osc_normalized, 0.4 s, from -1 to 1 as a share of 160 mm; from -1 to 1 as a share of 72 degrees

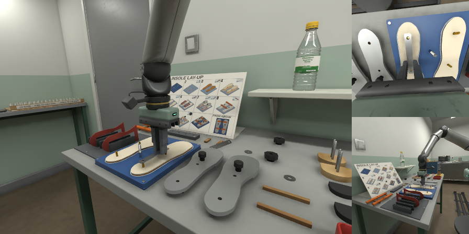R 491 298 33, 0 0 -100, 1 100 0, 15. Base. Camera 171 -1 222, 78 58 -22, 59 -81 -3

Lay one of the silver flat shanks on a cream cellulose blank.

[0.012, -0.003, -0.064, 0.000, 0.000, 0.000, 1.00, 0.000, 0.000, 0.000]
